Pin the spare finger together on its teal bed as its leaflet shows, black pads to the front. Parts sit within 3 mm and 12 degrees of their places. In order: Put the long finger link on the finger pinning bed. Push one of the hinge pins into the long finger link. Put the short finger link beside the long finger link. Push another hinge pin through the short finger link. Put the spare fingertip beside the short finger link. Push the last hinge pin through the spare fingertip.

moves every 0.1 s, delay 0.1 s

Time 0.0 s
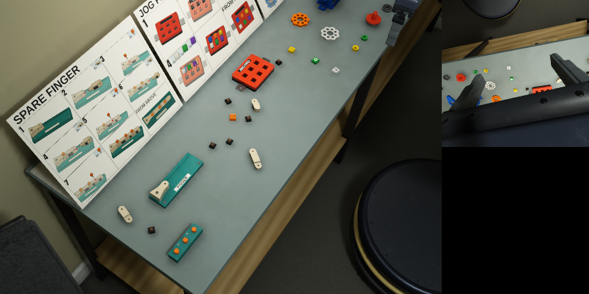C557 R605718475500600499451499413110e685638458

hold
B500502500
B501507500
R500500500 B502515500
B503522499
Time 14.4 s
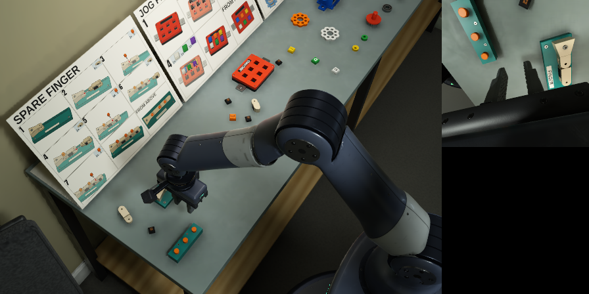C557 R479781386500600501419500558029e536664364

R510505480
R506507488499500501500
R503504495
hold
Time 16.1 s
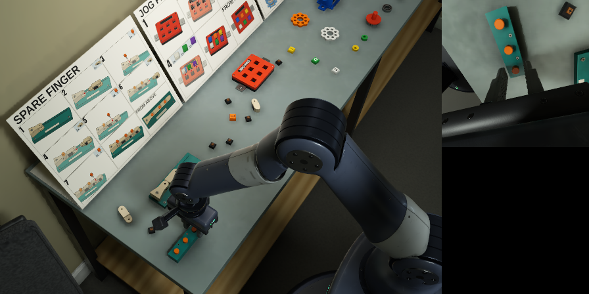C557 R483789376500600500419500558029e535664361

hold
hold
hold
hold
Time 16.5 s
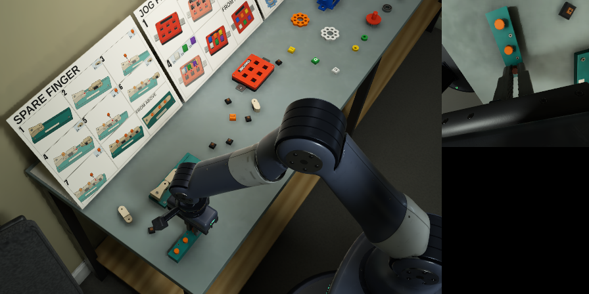C557 R483789376500600500419500558010e535664361

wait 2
R501496500
R501491500
R501487500
R500484502
R496480508
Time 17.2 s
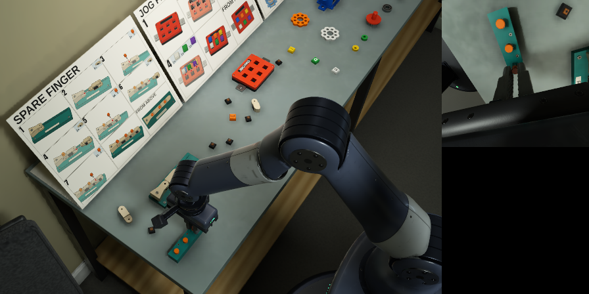C557 R483785376500600500419500558010e536663360

R491478517
R483484530
R477493540
R474499543
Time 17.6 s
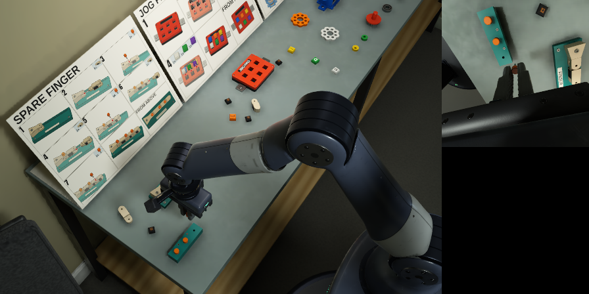C557 R479777383500600500419500558010e538662363

R475500542
R478500537501500500500
R483501530
R488504521
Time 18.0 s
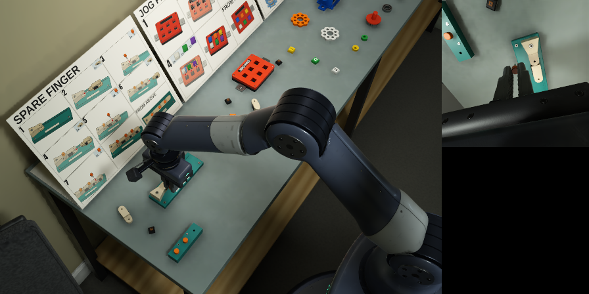C557 R468777401500600500419500558010e532672372

R493507512
R497505505
R500502502
hold
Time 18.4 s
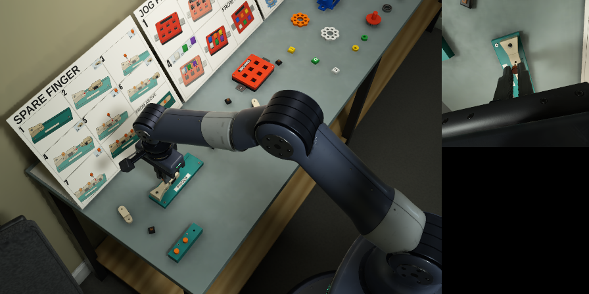C557 R464780407500600500419500558010e529677375

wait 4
R501500500
R501501499
R501502499
R501503499
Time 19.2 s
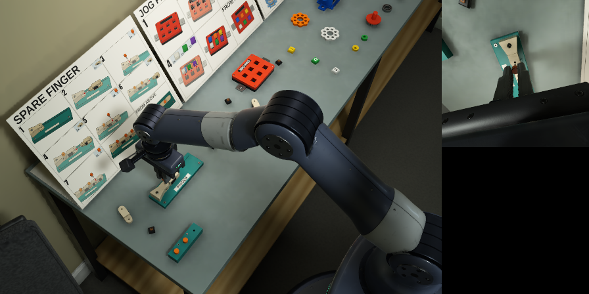C557 R464780407500600500419500558010e529677375

R501503500
R501503500
R501503500
R501504500
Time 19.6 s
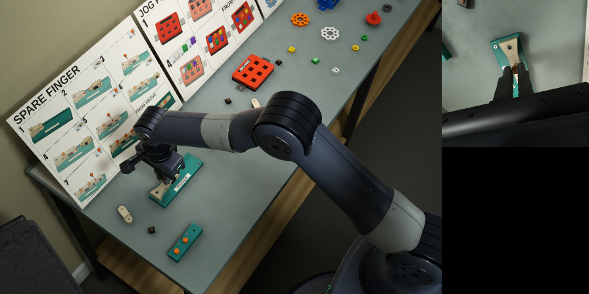C557 R464782407500600500419500558010e528678375

R501504500
R501504500
R501504500
R501505500
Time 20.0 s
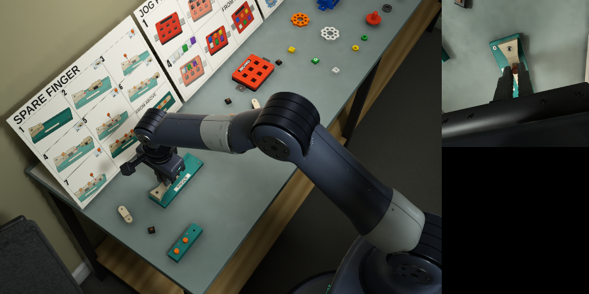C557 R464784407500600500419500558010e528679376

R501504500
R501504500
R501503500
hold
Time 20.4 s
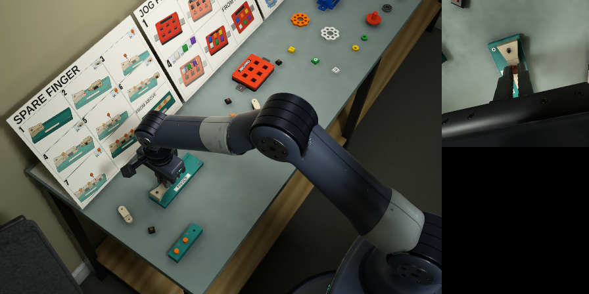C557 R464786407500600500419500558010e527680376

hold
R501500500
R501499500500500500516
hold
hold
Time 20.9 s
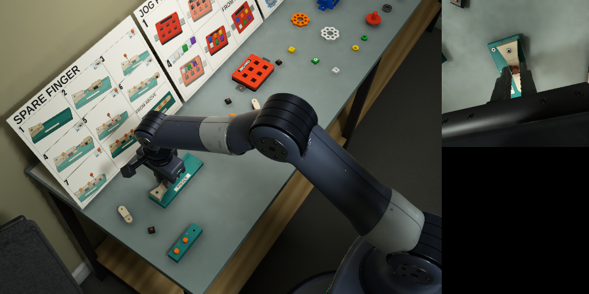C557 R464786407500600500419500558021e527680376

hold
hold
R501496500
R501493500
R501490500
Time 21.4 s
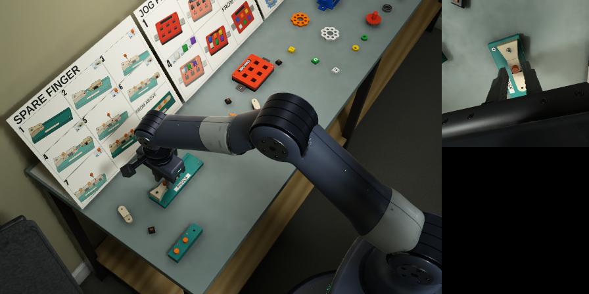C557 R464785407500600500419500558026e527680376

R501488500500499501518
R497487497500492500500
R493487494500484500500
R486492488500476500500
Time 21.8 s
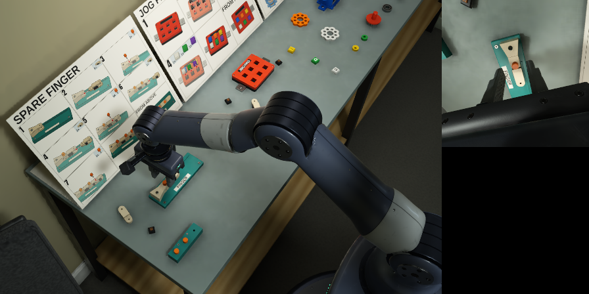C557 R463780406500600500414500552041e528678375

R480496483500470500500
R476499481500468499500
R475499481500466500500
R474499480500464500500
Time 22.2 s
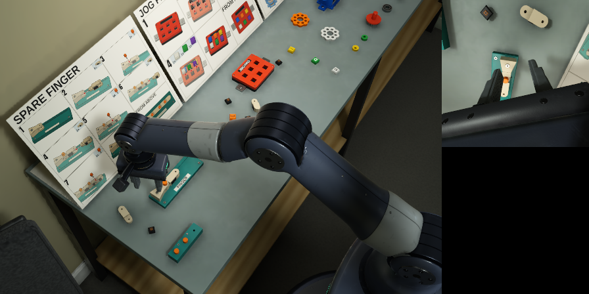C557 R453779399500600500400500509044e524681371

R475499480500465500500
R478504482500468500500
R480508484500469500500
R486511489500475500500
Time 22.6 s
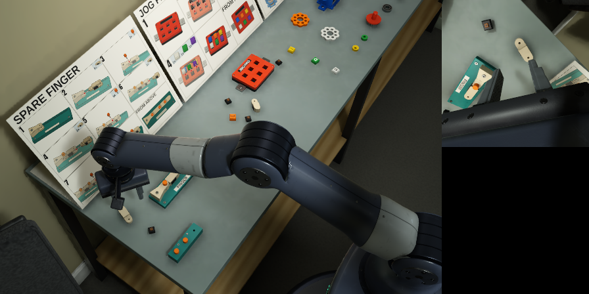C557 R443780391500600500409500459044e518688367

R493511494500482500500
R498507498499490500500
hold
R501499500
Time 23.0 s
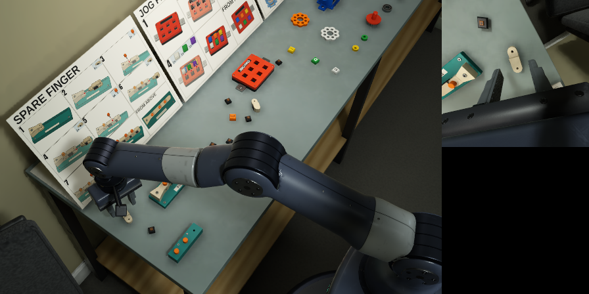C557 R439784388500600500421500439044e515694366

hold
hold
hold
R501506500
R502512500500500501490
